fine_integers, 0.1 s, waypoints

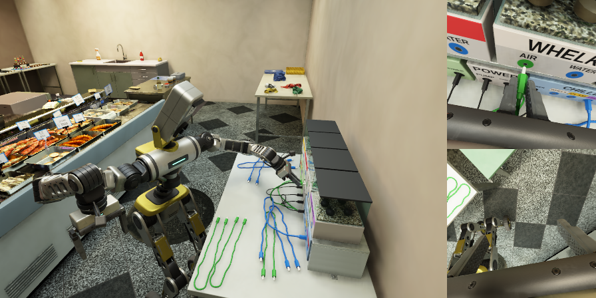R 350 -460 362, 0 0 -100, 0 -100 0, 110. L 515 414 179, 64 36 -68, 48 -87 0, 14. Base. Camera 956 -627 911, -60 66 -45, 75 66 -2
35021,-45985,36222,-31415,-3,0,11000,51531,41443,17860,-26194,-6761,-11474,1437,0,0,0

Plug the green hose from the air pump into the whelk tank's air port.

35026,-45986,36222,-31416,-3,-1,11000,54219,42873,17820,-26182,-6750,-11482,35,10,6,-1
